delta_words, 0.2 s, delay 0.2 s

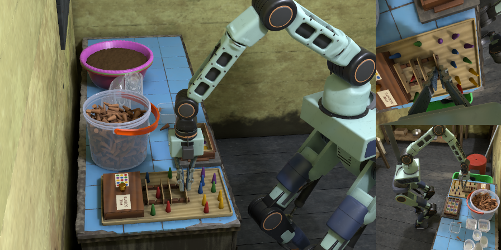R 21 1064 1316, 1 100 0, 99 -1 14, 8. Base. Camera 1109, 2 54 84, 100 -3 0

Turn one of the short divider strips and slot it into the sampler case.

R down 7 tipaway 0 close 8 B500500500
